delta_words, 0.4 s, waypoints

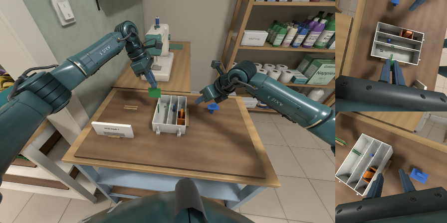R 147 365 461, -32 82 47, 84 1 55, 40. L -58 317 506, 39 92 -4, -12 0 -99, 7. Base. Head 7 43. Camera 1278, 0 69 73, 100 0 0

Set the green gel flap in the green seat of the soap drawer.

R right 56 down 3 away 18 tipaway 1 ccw 27 tipleft 1 L right 39 down 15 near 5 tipaway 0 close 7 B500500500
